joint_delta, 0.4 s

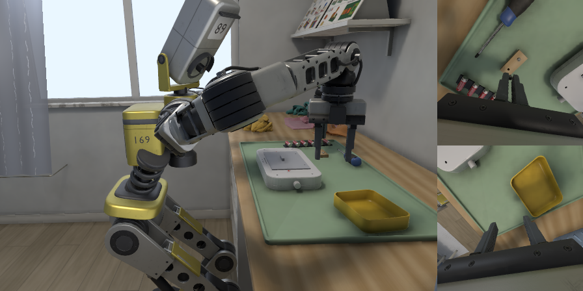R joints 134 61 -114 103 113 -101 -35, 398 -311 163, -1 0 -100, 96 -28 -1, 52. L joints 96 31 -84 71 92 -100 -20, 541 192 79, 0 0 -100, -87 -49 0, 8. Torso joints 231. Base. Camera 136 -999 383, 1 96 -27, 100 -2 -2

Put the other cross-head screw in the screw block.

R506499490501502505499500 L481508468510496545499492 T501 B500500500
